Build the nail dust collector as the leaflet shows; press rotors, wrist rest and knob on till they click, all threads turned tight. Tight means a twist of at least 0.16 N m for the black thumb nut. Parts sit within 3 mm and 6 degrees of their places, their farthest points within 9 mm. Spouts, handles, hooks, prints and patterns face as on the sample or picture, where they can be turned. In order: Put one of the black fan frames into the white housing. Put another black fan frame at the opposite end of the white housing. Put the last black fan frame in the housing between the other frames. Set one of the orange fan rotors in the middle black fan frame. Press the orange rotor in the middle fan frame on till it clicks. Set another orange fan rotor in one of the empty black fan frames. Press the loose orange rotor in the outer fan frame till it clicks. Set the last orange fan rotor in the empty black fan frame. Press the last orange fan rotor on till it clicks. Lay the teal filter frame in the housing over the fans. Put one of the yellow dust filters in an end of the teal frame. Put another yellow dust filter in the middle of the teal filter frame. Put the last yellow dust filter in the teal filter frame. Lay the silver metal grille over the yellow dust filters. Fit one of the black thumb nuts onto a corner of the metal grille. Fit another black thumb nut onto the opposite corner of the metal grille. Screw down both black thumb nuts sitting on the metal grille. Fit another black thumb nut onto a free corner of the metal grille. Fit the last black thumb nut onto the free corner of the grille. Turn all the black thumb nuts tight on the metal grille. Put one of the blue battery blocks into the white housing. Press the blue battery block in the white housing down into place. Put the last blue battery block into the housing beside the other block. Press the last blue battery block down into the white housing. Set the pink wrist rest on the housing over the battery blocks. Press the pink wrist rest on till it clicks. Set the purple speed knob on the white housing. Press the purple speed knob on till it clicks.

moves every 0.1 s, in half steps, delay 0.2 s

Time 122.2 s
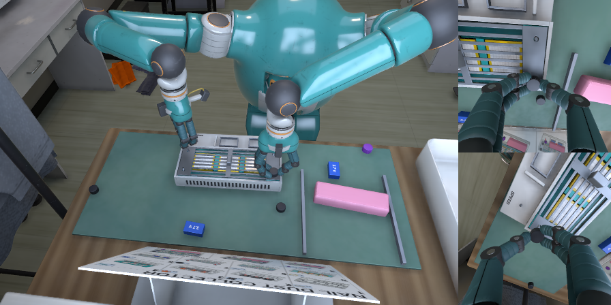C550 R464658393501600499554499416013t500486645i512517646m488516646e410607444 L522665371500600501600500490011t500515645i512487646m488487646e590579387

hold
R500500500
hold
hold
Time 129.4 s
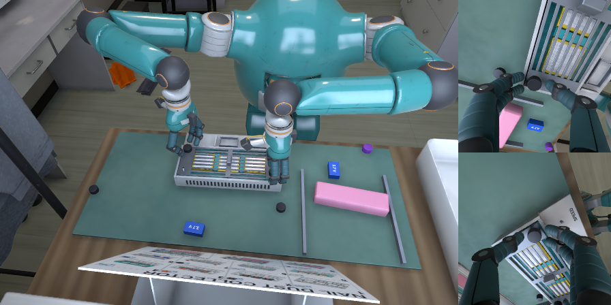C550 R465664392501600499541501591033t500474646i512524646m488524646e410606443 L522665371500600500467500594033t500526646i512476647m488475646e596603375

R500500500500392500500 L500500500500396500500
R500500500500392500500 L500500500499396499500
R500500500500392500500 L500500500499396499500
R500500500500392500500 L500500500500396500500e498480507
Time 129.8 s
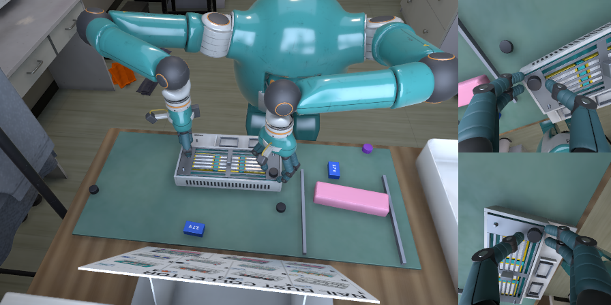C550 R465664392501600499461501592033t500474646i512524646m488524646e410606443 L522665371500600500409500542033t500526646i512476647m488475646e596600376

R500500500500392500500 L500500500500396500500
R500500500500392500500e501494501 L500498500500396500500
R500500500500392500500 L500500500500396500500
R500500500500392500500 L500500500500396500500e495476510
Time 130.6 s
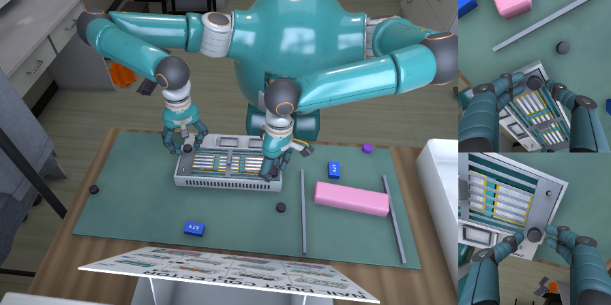C550 R465664392500600499411500455033t500474646i512524646m488524646e410606443 L522665371500600500459500409033t500526646i512476647m488475646e594592380

R500500500501390501500 L500500500500396500500e489472515
R500500500501392501500 L500500500500396500500
R500500500500392500500e501496501 L500498500500396500500
R500500500500392500500 L500498500500396500500
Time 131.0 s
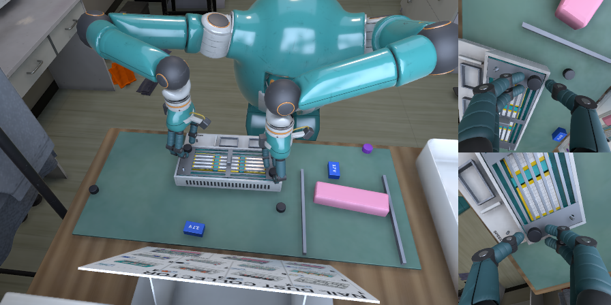C550 R465664392500600499473499404033t500474646i512524646m488524646e410608442 L522665371500600500536500407033t500526646i512476647m488475646e593586383

R500498500500392500500 L499500499500396500500
R500500500501400499500 L499500499500404500500
R500500500500438500500 L500500500500440500500
R500500500500478500500 L500500500500478500500
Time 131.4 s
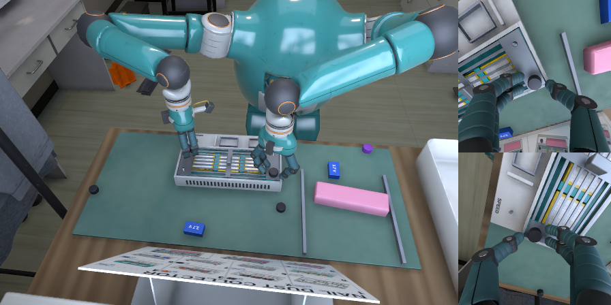C550 R465664392500600499551499414033t500474646i512524646m488524646e410608443 L521665371500600500591500459033t500526646i512476647m488475646e590581386

hold
hold
R500502500501500501500t500504500i500496500m500496500 L501500501t500495500i500505500m500504500
Rt500505500 L503502503m500505500
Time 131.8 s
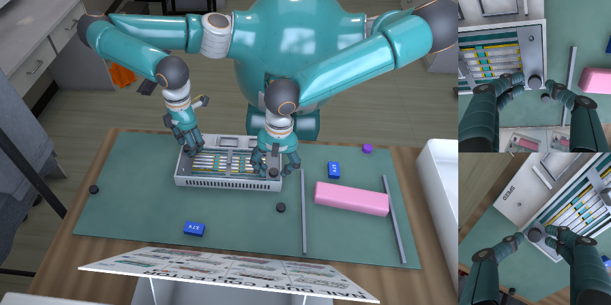C550 R465664392501600499566499425033t500474646i512524646m488524646e410608443 L522665371500600500597500477033t500526646i512476647m488475646e590581386

R500502500t500505500i500496500m500496500 Lt500494500i500505500
R500502500500508500500t500505500i500496500m500496500 L500502500500508500500t500495500i500505500m500505500
R500500500500546500500t500504500i500496500m500496500 L500500500500546500500t500498500i500501500m500502500
R500500500500588500500t500503499i500499500m500499500 L500500500500586500500t500492497i500507498m500506498
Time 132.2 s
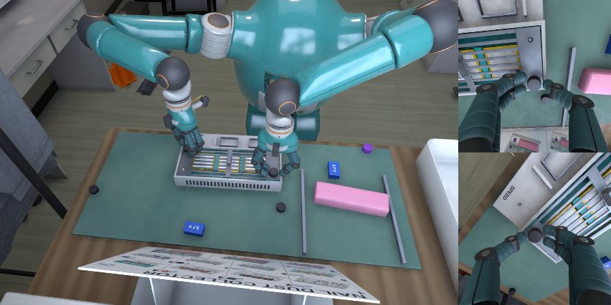C550 R465664392500600499565499424024t500479646i512520646m488520646e410608442 L522665371500600500597500475023t500520646i512481647m488480646e590581386

R501500499500606500500t500512495i500492497m500492497e501490501 L500500500500604500500t500484493i500512495m500511496
R500500500499610501500t500521490i500485494m500485494 L499500499500608500500t500479490i500516494m500515494
R500498500499610501500t500524488i500483493m500483493 L497500500500608500500t500484493i500509496m500511496e506520489
R501498499497612500500t500522489i500485494m500486495 L497498500500608500500t500485494i500507498m500510497
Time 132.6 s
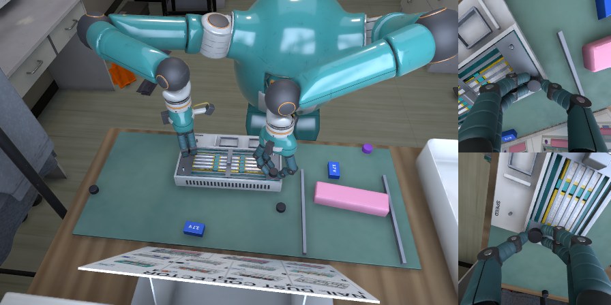C550 R465665392500600500507500400015t500483645i512516645m488515645e410607442 L522665371500600500564500423014t500516645i512487645m488485645e593586383

R500498497497610500500t500520491m500488496 L497498503500606500500t500486494m500509497
R500498497500610500500i500486495 L497498503500606500500i500506498
R499498499500610500500t500519492i500487496m500489496 L498498504500608500500t500487495
R499498499499610501500t500517492i500488496m500490496e500492503 L498498504500610500500i500505498m500508497
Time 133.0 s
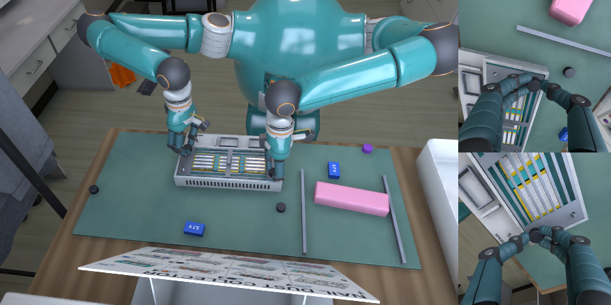C550 R465665392500600500431500428012t500485644i512514645m488513645e410607442 L522665371500600500488500401013t500516645i512488645m488485645e594591380

R499498499499612501500t500516493i500490496m500492497 L498500504501608499500t500488495
R497498500499610501500t500514494i500491497m500493498 L500500506501606499500t500488496i500504499m500506498e502516493
R497498500499610501500t500513495i500492497m500494498 L501498504500608500500t500489496i500503499
R497498500499612501500t500512495i500493497m500495498 L501500504501610501500
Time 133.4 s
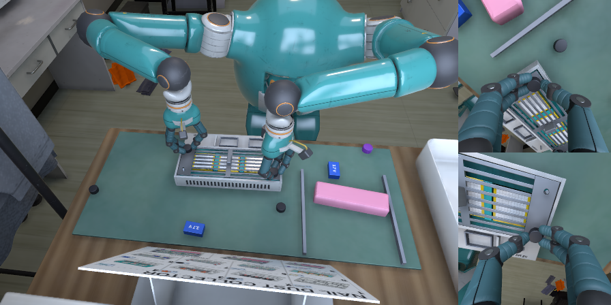C550 R465665392500600500400500504013t500484644i512515645m488513645e410606442 L522665371501600500419500441013t500517645i512488645m488485645e595596378

R497500500500610500500t500511496i500494498m500496499 L501500504501608499500t500490496i500503499m500505498
R497500500500610500500t500510496i500495498m500497499 L503500503501608499500t500491497i500502499m500504499e500518494
R497498503499610501500t500509497 L503500503501608499500t500492497
R497498503499612501500i500496499m500497499e500494506 L503500503500608500500i500501499m500503499
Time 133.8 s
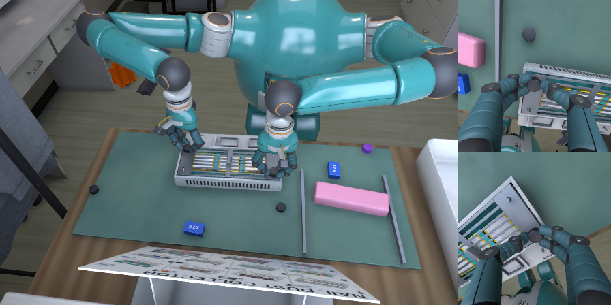C550 R465665392501600500435501576013t500484645i512515645m488514645e410606442 L521665371500600500402500519014t500517645i512487645m488485645e596601376

R499500501500610500500t500508497m500498499 L504500502500606500500i500501500
R500500503501610501500i500497499 L504500502500608500500t500493497
R500500503501610501500t500507497m500498499 L504500502501608499500t500492497e500510497
R500500503500610500500m500499500 L504500499499608499500
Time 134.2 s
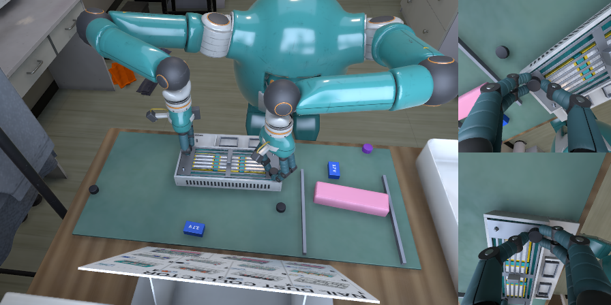C550 R465665392501600499513501599014t500483645i512515646m488514646e411606443 L521665371500600500446500584014t500517645i512487645m488485646e596605375

R500498503500610500500 L504500499500608500500i500502499
R500498503500610500500t500508497m500498499 L504500499500608500500
R501500501500610500500t500509497i500496499m500496499 L503500497500606500500
R503500503500612500500t500510496i500494498e501492501 L503500497500606500500e499508501
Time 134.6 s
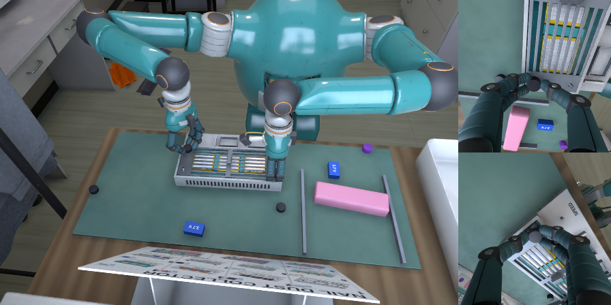C550 R465665392500600499582500557015t500483645i512515646m488515646e410606443 L521665371500600500525500597014t500517645i512486646m488484646e596608374

R503498503500610500500m500496499 L503500497500608500500
R501498501500602500500t500509497i500495498 L502500496500600500500t500492497m500504499
R503500500500564500500m500497499 L502500496500562500500i500503499
hold
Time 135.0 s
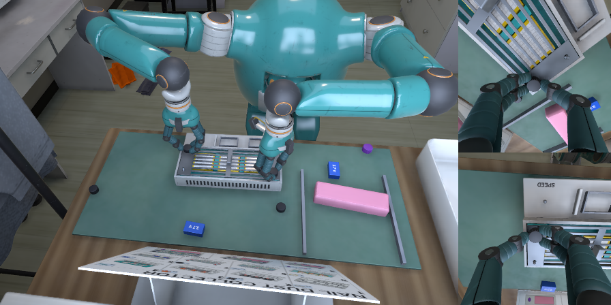C550 R465665392500600499597500477014t500483645i512515646m488514646e411605443 L522665372500600501587500549014t500517645i512486645m488484646e596610374

Rt500508497i500496499m500498499 Lm500505498
R503498500500500500500t500507497i500497499 L500500497499500499500
Rt500507498
Rm500498500
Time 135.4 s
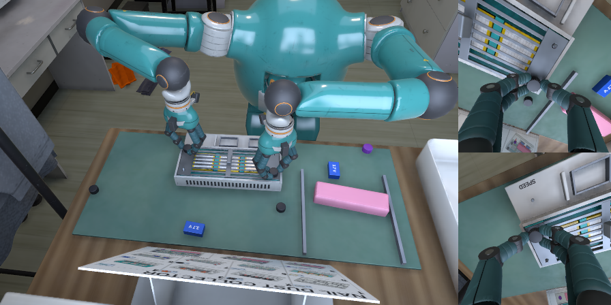C550 R465665392500600499591500459014t500483645i512515646m488515646e411605443 L522665372500600501595500532014t500517645i512486645m488484646e596611374

Rt500505498i500498499 Lt500494498m500504499
Rt500502499i500499500m500499500 Lt500498499i500501500m500501500
Rt500499500i500501500m500501500 Lt500501500i500499500m500499500
Rt500498500i500502500m500502500 Lt500502500i500498500m500498500
Rt500497500i500504500m500504500 Lt500503500i500496500m500497500
Rt500496500i500505500m500505500 Lt500504500i500495500m500495500
Rt500493499i500506500m500507500 Lt500506500i500491500m500494500
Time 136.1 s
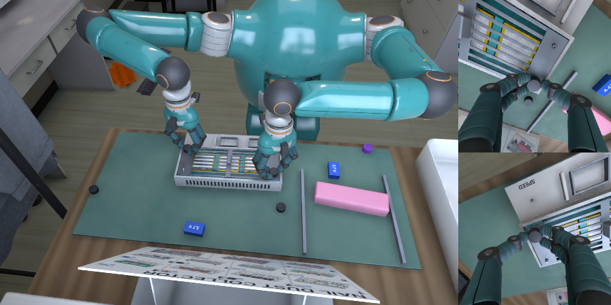C550 R465664392500600499591500459018t500481646i512517646m488516646e411605443 L522665371501600500595499531018t500519645i512485645m488483646e596611374

Rt500495499i500505500 Lt500505500i500493501m500495501
Rt500497500m500504500
hold
R500500500500498500500i500501501 L500500500500496500500m500499500
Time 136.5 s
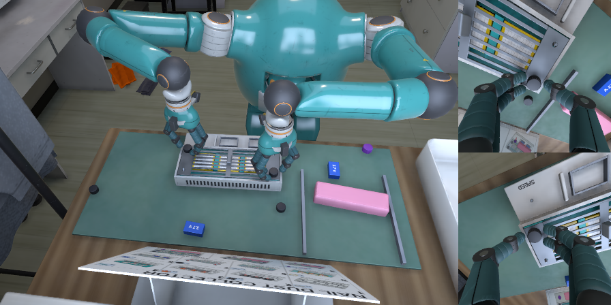C550 R465664392500600499591500459031t500475645i512523646m488523646e411605443 L522665371501600500595499532030t500525645i512477646m488477646e596611374

R500500500500484500500m500501500 L500498500500484500500i500499500
R500498500500464500500 L500496500500466500500
R500498500500434500500 L500498500500436500500
R500500500501408499500 L500500500499410501500
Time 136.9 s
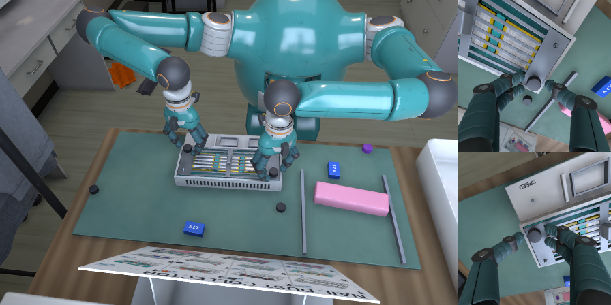C550 R465664392500600499595500467033t500474645i512524647m488524646e411605443 L522665371501600500592499540032t500525645i512476646m488476647e596610374

R499500501501396499500 L500500500499398501500e501480504
R500500500500392500500e501496501 L500500500500394500500
R500500500500394500500 L500498500500396500500
R500498500500392500500 L500500500500396500500
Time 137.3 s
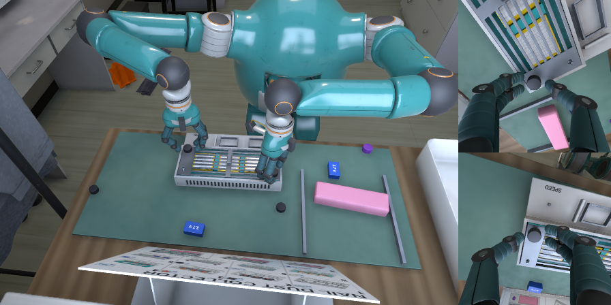C550 R465664392501600500594500535033t500474645i512524647m488524646e411605443 L522665371500600500546500589033t500525645i512475646m488476647e596607375

R500500500500392500500 L500502500500396500500
R499500499500392500500 L500500500500396500500
R500502500500392500500 L500498500500394500500
R500500500500394500500e500496500 L500500500500396500500e498482507
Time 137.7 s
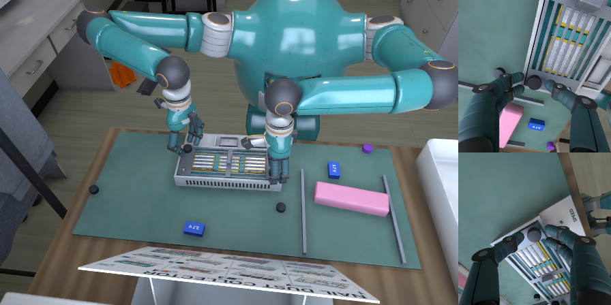C550 R465664392500600499538501592033t500474645i512524647m488524646e410606443 L522665371500600500469500595033t500525645i512475646m488476647e596604375

R500500500500392500500 L499500499499396499500
R500500500500392500500 L500500500499394499500
R500500500500392500500 L500500500500394500500
R500500500500392500500 L500498500500396500500e500476508
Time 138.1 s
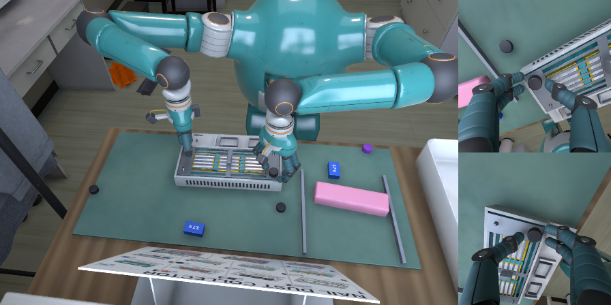C550 R465664392500600499459501591033t500474645i512524647m488524646e410606443 L522665371501600500410500544033t500525645i512475646m488476647e596601376

R500500500500392500500 L500500500500396500500
R500500500501394501500e500500497 L500500500500396500500
R500500500503392500500 L500500500500396500500
R500500500501392499500 L500498500499394499500
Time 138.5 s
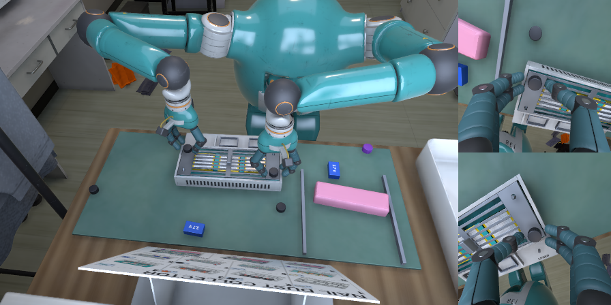C550 R465664392500600499405500532033t500474645i512524647m488524646e410607443 L522665371500600500406500467033t500525645i512475646m488476647e595596378

R500500500500392500500e500496503 L500500500499394499500
R500500500500392500500 L500500500499396501500
R500500500501394499500 L500500500500396500500e495474513
R500500500501392499500 L500498500500396500500
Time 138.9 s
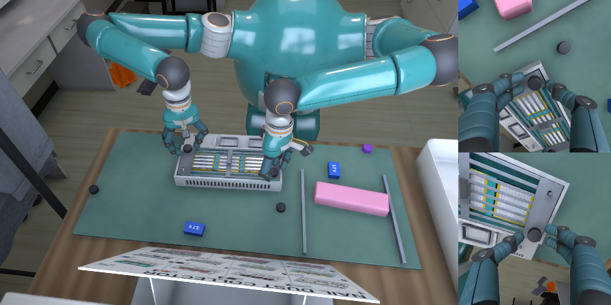C550 R465664392500600499412499453033t500474645i512524647m488524646e410606442 L522665371501600500458500409033t500525645i512475646m488476647e595592380

R500500500500392500500 L500500500500396500500
R500500500500392500500 L500502500500396500500
R500500500500392500500 L499500499500394500500
R500500500501392499500e500498500 L500498500500394500500e489470518
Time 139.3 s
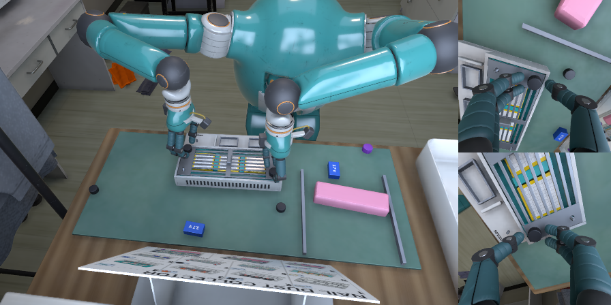C550 R465664392500600499473499404033t500474645i512524647m488524646e410607442 L522665371500600500534500406033t500525645i512475646m488476647e593587382

R500500500501394499500 L500498500500396500500
R500500500500400500500 L500498500500402500500
R500500500500438500500 L500500500500440500500
R500500500500478500500 L500500500500480500500
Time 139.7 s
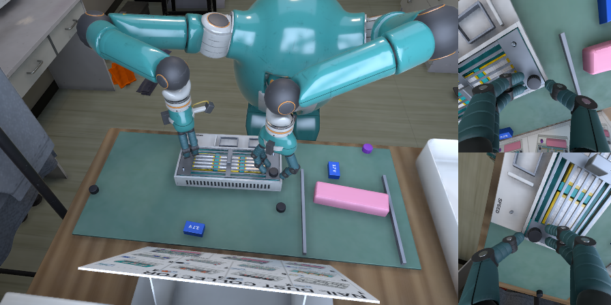C550 R465664392501600499551499414033t500474645i512524647m488524646e410608442 L522664371500600500591500459033t500525645i512475646m488476647e591581386

hold
hold
R500502500t500504500i500495499m500497500 L500502500t500496500i500504500m500504500
Rt500505500i500494499m500496500 L500504500i500505500m500505500
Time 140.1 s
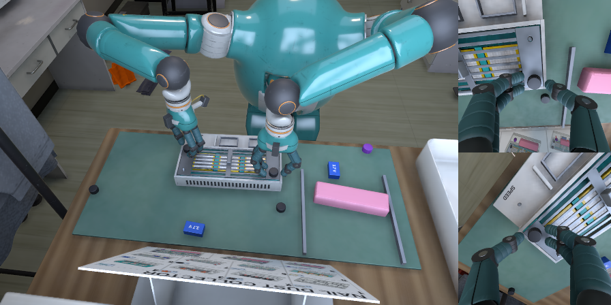C550 R465664392500600499567499425033t500474645i512524647m488524646e410608442 L522664371500600500597500476033t500525645i512475646m488476647e590580386

R500502500t500505500i500494500 Lt500496500
R500500500500508500500t500505500i500496500m500496500 L500502500499508501500t500496500i500505500m500505500
R500500500500546500500t500504500i500497500m500496500 L500502500499546501500t500496500i500505500m500504500
R500500500500588500500t500503500m500496500 L500500500499586499500t500493498i500505498m500505498
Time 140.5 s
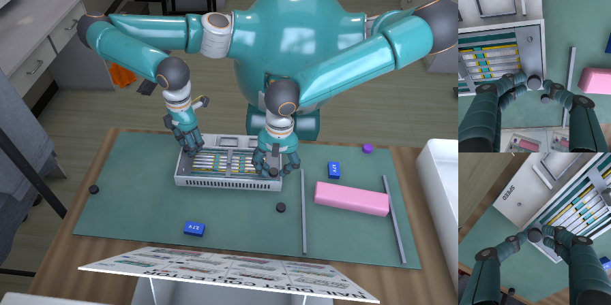C550 R465664392500600499565499424022t500480645i512518647m488521646e410608442 L522665371500600500596500473023t500521645i512480646m488481647e590581386

R500500500500606500500t500503499i500498500m500499500e500494503 L500500500499604499500t500483493i500512495m500513495
R500500500500610500500t500510496i500493498m500495498 L500500500500606500500t500475487i500518492m500519492
R501500499500612500500t500517493i500488496m500490496 L499500501501606499500t500482492i500512496m500513496
R501500499499610499500t500514494i500490496m500492497 L499498501501606499500i500512496m500513495
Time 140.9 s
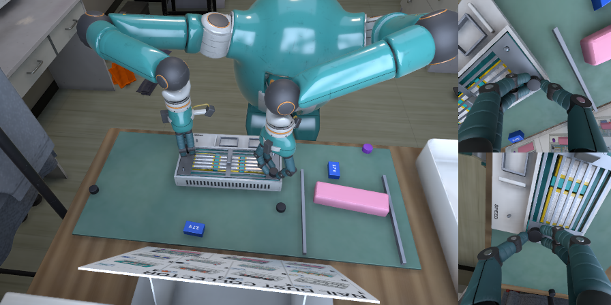C550 R465664392500600500496500400017t500482645i512516646m488517646e410607443 L522665371500600499555499416013t500516644i512486645m488486645e593586383

R501498499497610500500t500515494i500489496m500493498 L500498503500608500500e508520490
R500498497499610501500t500513495i500490497m500495499e501492501 L500498503500608500500t500484493i500511496m500511496
R500498497500610500500 L500498503501608499500t500485494i500509497m500510496
R500500497500610500500t500512496i500491497m500496499 L501498501501608499500t500486494i500508497
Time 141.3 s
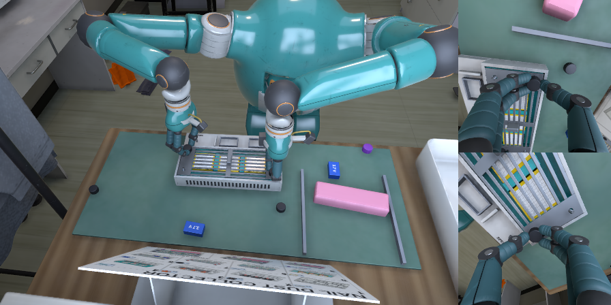C550 R465665392501600499424500435013t500484645i512515646m488514645e410607443 L522665371500600499477499403012t500516644i512487645m488486645e594591380

R499500499499610501500t500511496i500492497m500496499 L501500501500608500500t500487495m500509497
R499498499499610501500t500509497i500494498m500498499 L501498501500608500500t500488495i500507497m500508497
R499500499500610500500t500507497i500495498m500499499 L503498503500606500500i500506498e503514494
R497500500500612500500t500506498i500496499m500500499 L501500501500606500500t500489495m500507497
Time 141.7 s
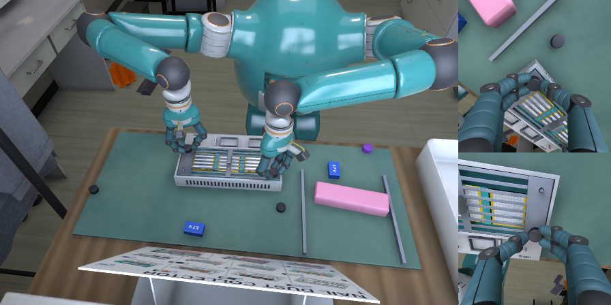C550 R465664392501600499401501513014t500483645i512515646m488514645e410607443 L522665371500600500413500450013t500517645i512487645m488486645e595597378

R497498500500610500500t500505498m500501500e501496501 L503500500501608499500t500489496
R497500500501610501500t500507498i500496498m500499500 L503498500500608497500i500505498m500506498
R497500500501610501500t500508497i500495498m500498500 L503498500499606499500
R499500501501610501500 L503500500500606500500
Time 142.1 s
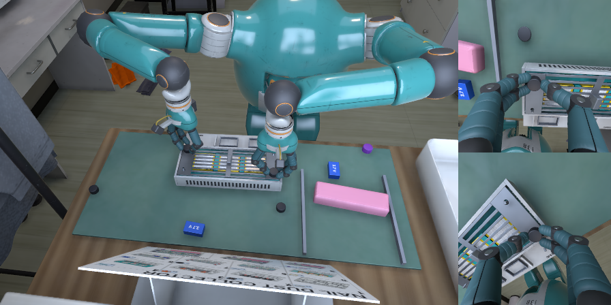C550 R465664392501600499443501582015t500483645i512515646m488515645e410606443 L522665371500600500404500529014t500517645i512486645m488486645e596600376

R499500501500612500500e501492504 L503500500500608500500t500489496e502512496
R499500501500610500500 L503500500501608499500t500490496i500504499m500505498
R498500504501610501500 L501498499500608500500
R500500503501610501500t500507497 L501500499500608500500
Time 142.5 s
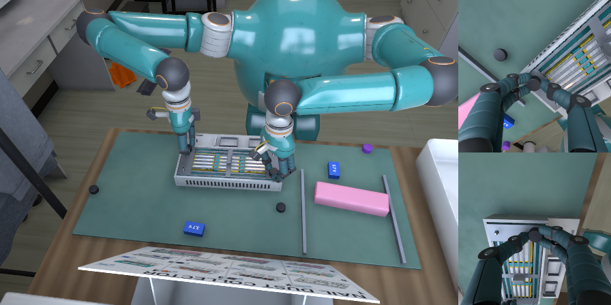C550 R465664392501600499523501597015t500483645i512515646m488515645e410605443 L522665371500600500455500590014t500517645i512486645m488486646e596604375

R500500503500610500500 L501500499499606499500
R500500503500610500500 L501500499499606499500t500491497e499508499
R500500503500610500500t500508497e501496501 L501500499500608500500
R501500501500610500500t500509497i500494498m500497499 L501498499500608500500
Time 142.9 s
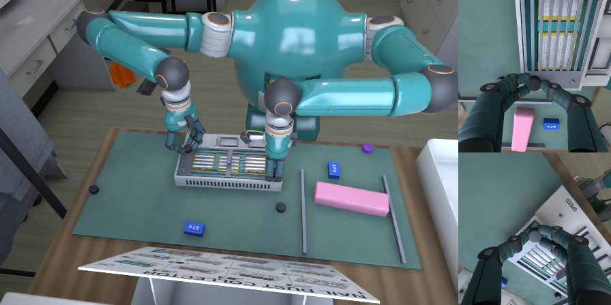C550 R465665392501600499588500548015t500483645i512515646m488515645e410606443 L522665371500600499535500594014t500517645i512486646m488486646e596608374

R501498501500610500500 L500500500500606500500t500492497i500504499m500504499
R501498501501602499500t500510497 L500500500501600499500
R501500501501562499500t500509497 L500500500501562499500t500493498i500503499
R501500501500522500500t500508497 L500500500500522500500t500494498
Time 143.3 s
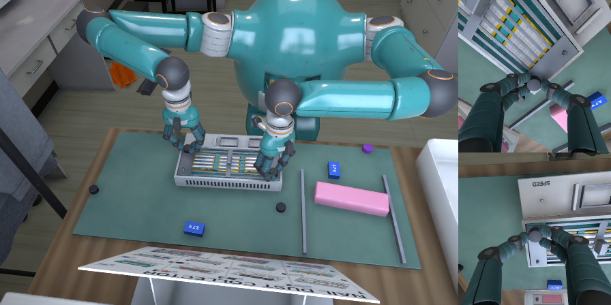C550 R465665392501600499595499469014t500483645i512515646m488515645e410605443 L522665371500600500591500541014t500517645i512486646m488485646e597611374

Ri500495498m500498499 Lm500504499
R503498500500500500500t500506498 Lt500495498i500502499m500503499
Ri500496498m500499499
Rt500504499i500497499m500499500 Lt500497499i500501500m500502499
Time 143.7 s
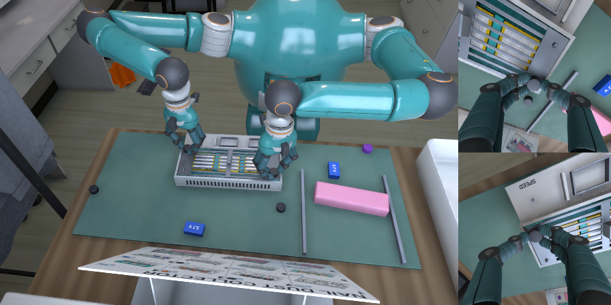C550 R465665392500600499591499459015t500483645i512515646m488515645e410605443 L522665371500600500595500532014t500517645i512485646m488485646e597611374

Rt500502499i500499500 Lt500499500m500501500
Rt500499500i500501500m500501500 Lt500501500i500499500m500499500
Rt500498500i500502500m500502500 Lt500502500i500498500m500498500
Rt500497500i500504500m500504500 Lt500503500i500496500m500497500
Rt500497500i500505500m500505500 Lt500504500i500495500m500495500
Rt500494499i500507500m500506500 Lt500506500i500493500m500493500
Rt500495500i500506500m500505501 Lm500494500
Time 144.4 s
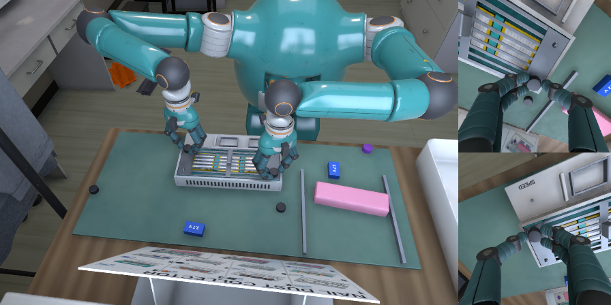C550 R465664392501600499592499460022t500479646i512518646m488518646e410605443 L522665371500600500595500532022t500521645i512482646m488482646e597611374

Rt500497500m500504501 Li500496500
hold
R500500500500498500500 L500500500500498500500t500501500
R500500500500484500500m500501500 L500498500500484500500m500499500
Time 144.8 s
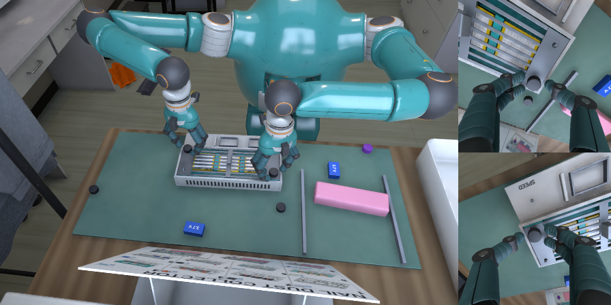C550 R465664392501600499592499460032t500475645i512524646m488523646e410605443 L522665371500600500595500532032t500525645i512476646m488477646e597611374

R499498501500466500500 L500496500500466500500
R499498501500436500500e501494501 L499498499500436500500e500486506
R500498500500408500500 L500500500500410500500
R500498500500396500500 L500498500500398500500
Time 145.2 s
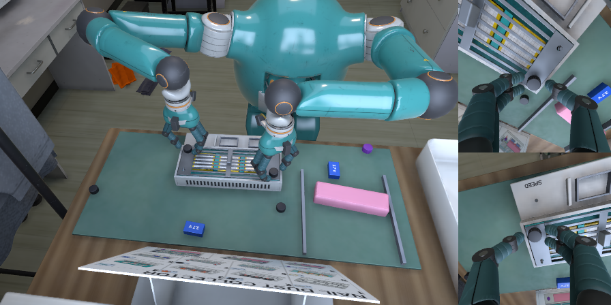C550 R465664392501600499599499487032t500475645i512524646m488524646e410605443 L522665371500600500582500557033t500526645i512476646m488476646e596609374

R500502500500392500500 L500500500500396500500
R500500500500392500500 L500500500499396499500
R500500500500392500500 L500500500499396499500e500478506
R500500500500394500500e503498497 L500500500499396501500
